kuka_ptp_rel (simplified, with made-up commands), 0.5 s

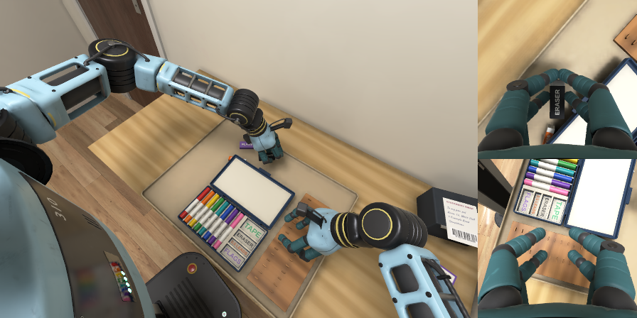R joints 73 58 -85 107 109 -71 17, 403 -136 904, -22 49 -84, 90 43 1, 30, tips 19 -23 131, 19 23 131, -19 23 131, -19 -23 131. L joints 80 33 -100 89 -108 51 -67, 567 67 850, 33 -28 -90, -64 -77 0, 0, tips 19 8 130, 19 -5 131, -19 -18 131, -19 18 131. Torso joints 691. Base. Camera 225 -176 1431, 35 43 -83, 75 -67 -3

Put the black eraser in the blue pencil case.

R: PTP_REL {A1 -0.06, A2 2.31, A3 0.39, A4 0.03, A5 -2.19, A6 2.24, A7 7.54}
R: GRIP(30.2)
L: PTP_REL {A1 -1.30, A2 2.68, A3 -2.53, A4 20.10, A5 -7.51, A6 -4.17, A7 -0.93}
L: SET_index({index_x 0.0, index_y -0.9, index_z -0.2})
